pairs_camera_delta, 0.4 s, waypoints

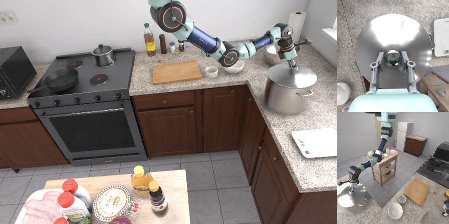R 674 -238 1222, 52 65 54, -8 67 -73, 41. Base. Camera 950, -11 -74 -67

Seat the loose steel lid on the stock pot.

position x=-17 y=-32 z=-27 rotation rx=+0.2 ry=+0.2 rz=-0.2 grip=+55 | base forward=+0 left=+0 turn_left=+0.0
